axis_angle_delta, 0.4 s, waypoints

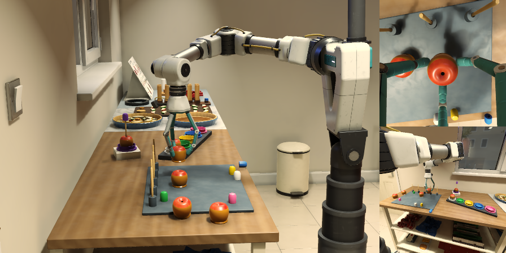R 557 -130 900, 0 0 -100, -63 -78 0, 50, tips 0 -32 199, 27 17 200, -26 15 199. Base. Camera 571 1597 1379, -3 -98 -22, -100 3 -1

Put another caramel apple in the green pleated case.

position: -0.3 -10.0 3.0; rotation: 0.35 0.25 0.90 0.8; gripper: 3.5; thumb: 0.0 0.9 -0.2; index: -1.1 -0.8 -0.3; middle: 1.0 -0.6 -0.3
base: 0.0 0.0 0.0
